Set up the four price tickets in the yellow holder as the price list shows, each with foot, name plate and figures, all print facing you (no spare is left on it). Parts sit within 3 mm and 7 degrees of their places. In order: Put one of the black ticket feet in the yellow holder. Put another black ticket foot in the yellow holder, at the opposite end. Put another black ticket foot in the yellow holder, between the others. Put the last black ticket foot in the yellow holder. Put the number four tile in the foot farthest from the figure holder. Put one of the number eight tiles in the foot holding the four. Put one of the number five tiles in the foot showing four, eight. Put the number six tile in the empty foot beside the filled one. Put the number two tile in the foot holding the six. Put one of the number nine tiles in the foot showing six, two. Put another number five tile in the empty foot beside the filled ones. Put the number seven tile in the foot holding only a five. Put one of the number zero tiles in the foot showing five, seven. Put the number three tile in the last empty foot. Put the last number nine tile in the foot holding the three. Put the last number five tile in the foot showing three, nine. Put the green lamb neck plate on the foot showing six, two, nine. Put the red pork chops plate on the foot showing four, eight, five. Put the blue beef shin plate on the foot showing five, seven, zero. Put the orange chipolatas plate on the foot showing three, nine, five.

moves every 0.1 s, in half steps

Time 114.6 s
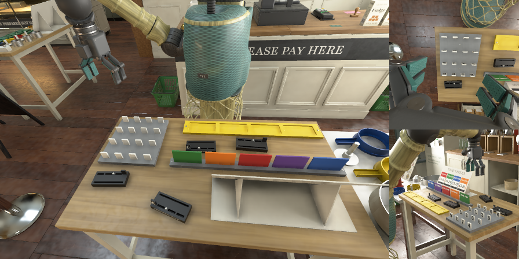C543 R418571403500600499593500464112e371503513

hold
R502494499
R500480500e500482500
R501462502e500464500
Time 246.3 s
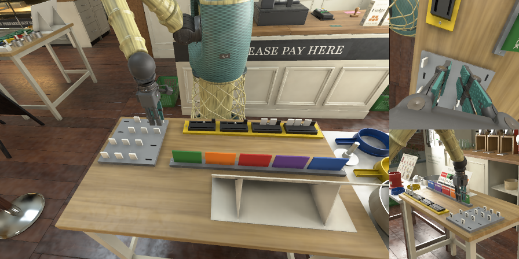C543 R450618399501600501489501401023e413484483

R366508485e434532530
R366510485e438534528
R366512487e441538526
R376512488e449538522
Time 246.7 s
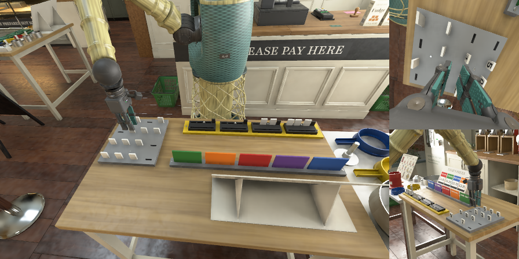C543 R422620396501600501489501401023e398492490

R388514489e456536516
R409516491
R433516492
R461516495
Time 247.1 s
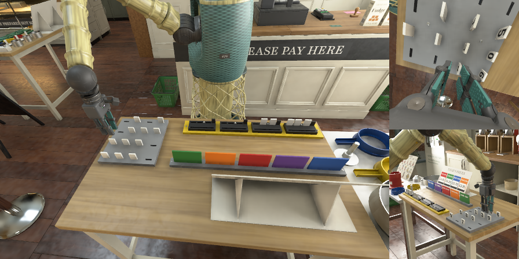C543 R402624394501600501489501401023e390499493

R485514497
R497508499
R500502500500498500500
hold
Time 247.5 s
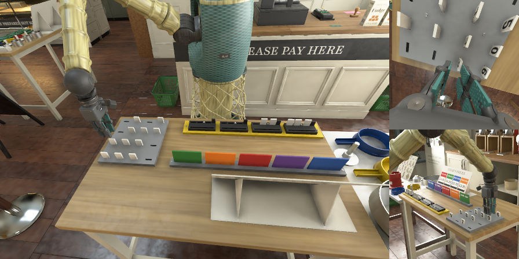C543 R399626394501600501489501401023e389501492

hold
hold
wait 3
R502498499
hold
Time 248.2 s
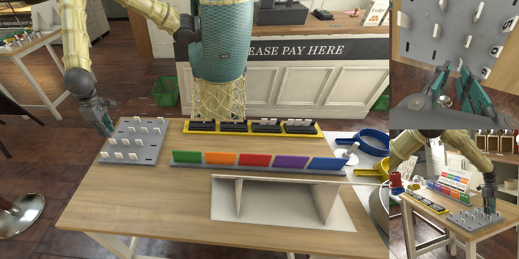C543 R399626393501600501490501401023e389501492

R503498501
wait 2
R501504493
R502512486e499512485
R500526487e499518480
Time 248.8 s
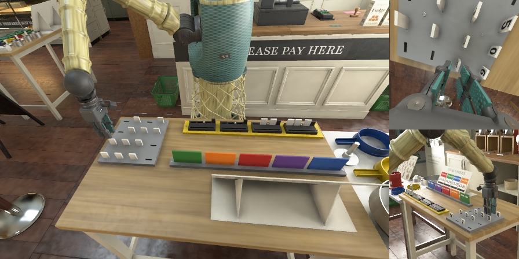C543 R400627392501600501490501401023e390502490

R499536494e499518480
R501534497e498516483
R502528499e498512488
R503518501e498508492
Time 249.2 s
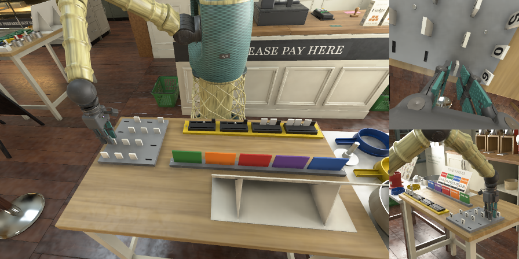C543 R399634391501600501490501401023e389505486

R503510501e500504496
Re499502498
hold
hold
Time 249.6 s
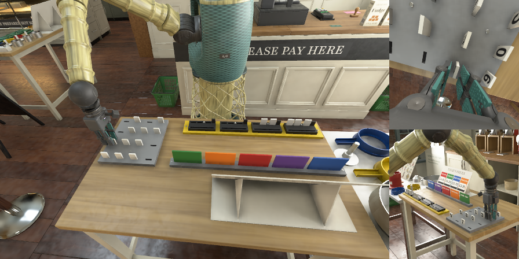C543 R400636391501600501490501401023e389506486

R500500500500500500477
hold
hold
hold
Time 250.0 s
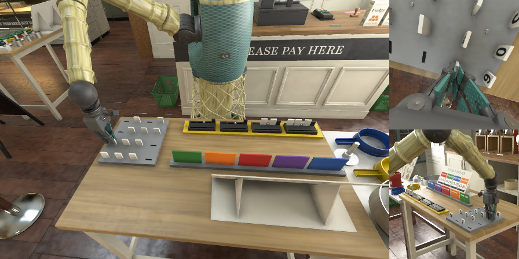C543 R399636391501600501490501401005e389506486

hold
hold
R501486502
R501472502
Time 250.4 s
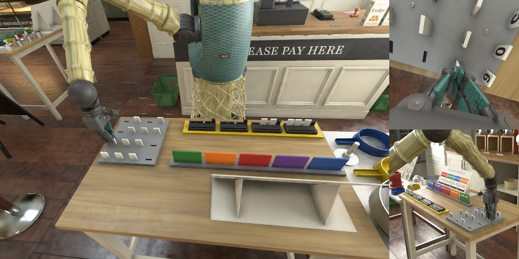C543 R399634391501600501490501401005e389505486

R503450501
R507436501e504476525
R529436503e512470523
R556446507499500503500e525462514
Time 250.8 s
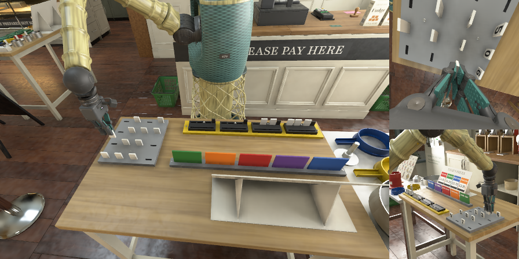C543 R403622392501600500489500401005e390500491

R591458511e541452501
R618468515498500501500e552448491
R629478518498500501500e560450485
R631482517498500501500e563454483
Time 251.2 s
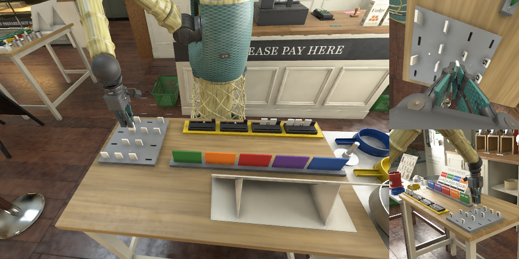C543 R428616395498600499490499401005e402489490

R633486516498500501500e568458478
R633490516498500501500e571460476
R634492518497500499500e576462473
R634494518497500499500e580464472
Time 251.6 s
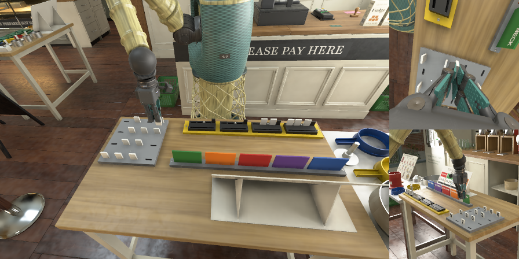C543 R457614398497600497490496401005e418480484

R633494516497500499500e584468471
R633498516498500501500e589472471
R634500518498500501500e593476471
R634500515497500499500e596478472
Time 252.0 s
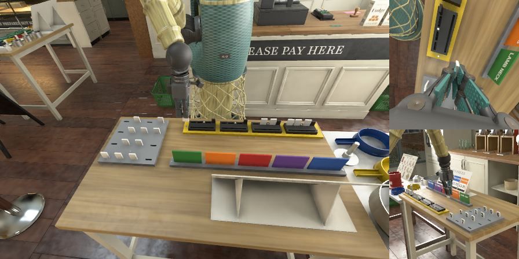C543 R485613402495600495490495401005e439473478

R634500515497500499500e600480475
R633502516496500500500e602486478
R634504518e602490480
R635504517498500501500e605494481
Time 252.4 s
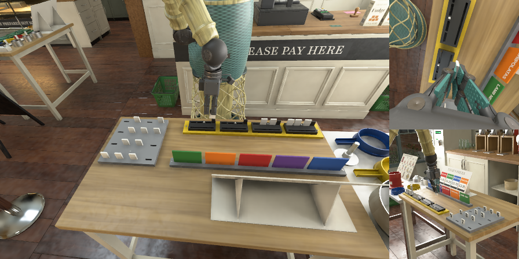C543 R514614406494600493490492401005e462469473

R634506515498500501500e606498483
R634510515e605504485
R633512516497500499500e607508489
R630514515496500500500e605512490
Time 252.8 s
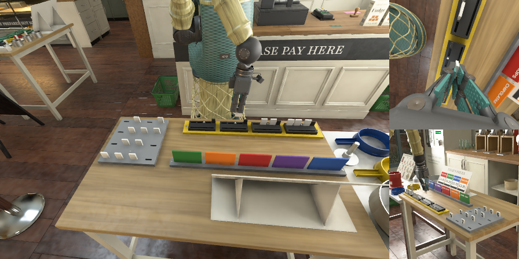C543 R542616410492599491490490401005e486469471

R617520513e596516490
R599528511497498499500e585520489
R560540507e562524485
R529546503499500498500e543524482
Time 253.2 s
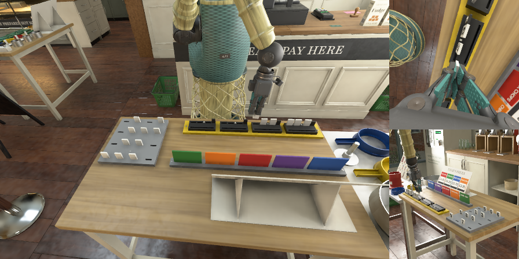C543 R559623412492599490490489401005e505473469

R509538500e523518483
R502524499e512512489
R500512500
hold
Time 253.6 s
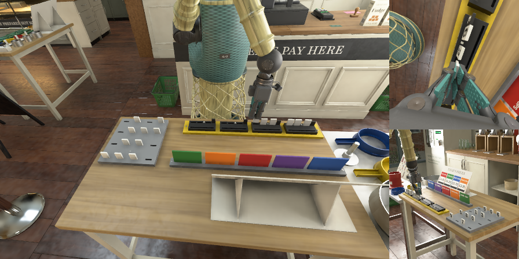C543 R560628412492599490490489401005e509476466

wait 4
R498502501
hold
hold
hold
R502502499
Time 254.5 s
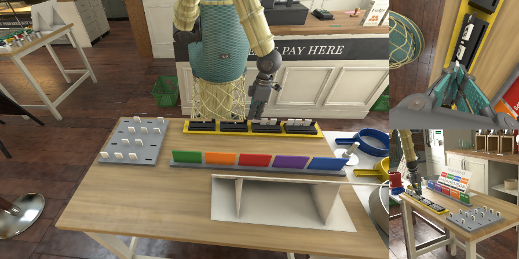C543 R560628412492599490490489401005e509476466

R503506501498502501500
R503510501
R503510501
R500510500
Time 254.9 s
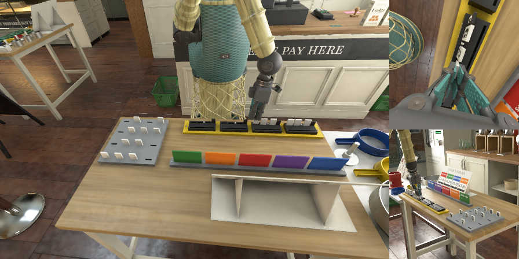C543 R560630412492599489489488401005e511477466

R498510501
R500500500
hold
hold
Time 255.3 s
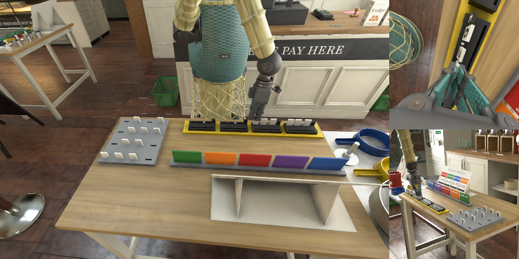C543 R560630412492599489489488401005e512477466

hold
hold
hold
R507502505
